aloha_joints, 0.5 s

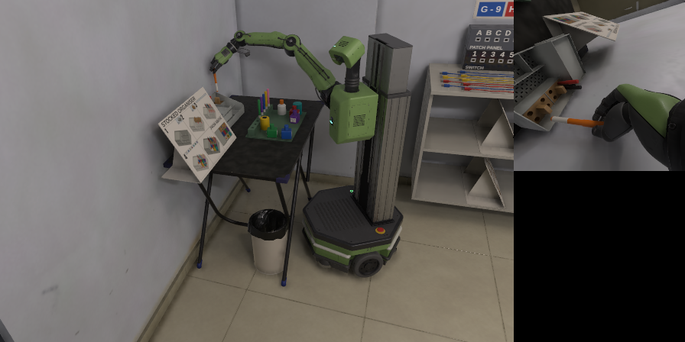R joints -28 133 51 50 72, 609 -558 947, 54 -42 -73, 62 78 2, 7, tips 15 36 124, 23 59 126, 6 58 125, -10 43 56. Torso joints 335. Base. Camera 776 1610 1628, -14 -84 -53, -98 20 -6
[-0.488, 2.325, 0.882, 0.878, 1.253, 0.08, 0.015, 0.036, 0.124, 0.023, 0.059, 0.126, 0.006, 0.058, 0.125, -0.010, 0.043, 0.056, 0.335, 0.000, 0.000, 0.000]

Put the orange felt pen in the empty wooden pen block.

[-0.458, 2.269, 0.989, 0.782, 1.146, 0.00, 0.017, 0.052, 0.118, 0.022, 0.050, 0.123, 0.006, 0.051, 0.122, -0.010, 0.043, 0.056, 0.335, 0.000, 0.000, 0.000]
